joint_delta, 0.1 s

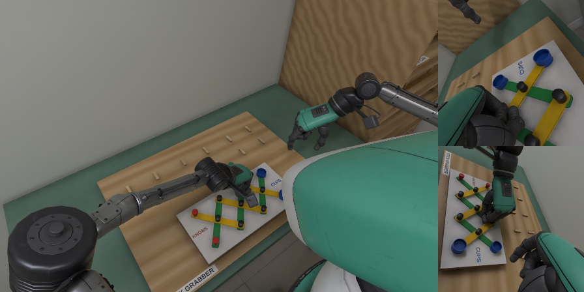R joints 134 102 -113 130 108 -69 -27, 381 -289 950, 0 0 -100, 58 81 0, 39, tips 15 9 124, 15 84 126, 7 43 74, -10 40 66, -21 39 60. L joints 113 22 -116 108 85 -28 14, 422 -98 829, 2 -3 -100, -24 97 -3, 0, tips 35 -65 102, 21 -42 63, 5 -40 62, -10 -37 58, -22 -37 55. Torso joints 192. Base. Camera 109 220 1502, 54 -41 -73, -59 -81 2

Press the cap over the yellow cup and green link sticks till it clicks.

R501495500495503500500501t500500500i500500500m500500500r500500500l500500499 L488490490487511492488500t500500500i500500500m500499503r500500500l501500500 T499 B500500500
